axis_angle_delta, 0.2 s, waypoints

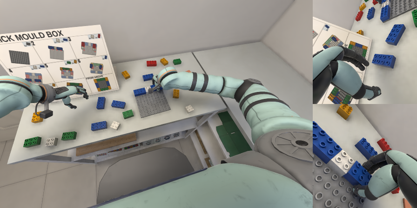R 508 -142 20, 1 0 -100, 100 4 1, 26, tips 13 21 104, 20 60 105, 5 60 104. L 464 221 86, 0 0 -100, -70 71 0, 46, tips 13 -10 104, 20 -69 105, 6 -69 106. Base. Head -15 53. Camera 139 -19 529, 46 -16 -87, -26 -96 4

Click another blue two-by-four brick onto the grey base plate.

right position: 0.0 -0.1 -0.1; rotation: -0.38 0.92 0.10 0.2; gripper: 2.7; thumb: 0.0 -0.1 0.0; index: 0.0 0.1 0.0; middle: 0.0 0.1 0.0
left position: 0.0 0.0 0.0; rotation: 0.93 -0.33 -0.17 0.1; gripper: 4.7; thumb: 0.0 0.1 0.0; index: 0.0 0.0 0.0; middle: 0.0 0.0 0.0
base: 0.0 0.0 0.0
